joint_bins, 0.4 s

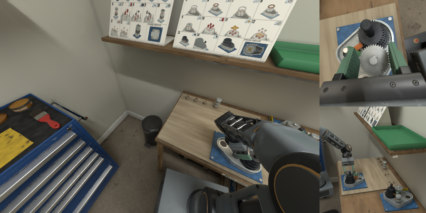R joints 1 -5 139 -49 66 -50, 311 -134 917, -13 -69 -71, -98 20 -1, 56. Torso joints 379. Base. Camera 17 189 1408, 67 19 -72, 28 -96 0

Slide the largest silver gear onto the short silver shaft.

127 120 121 132 136 115 194 128 128 128 128
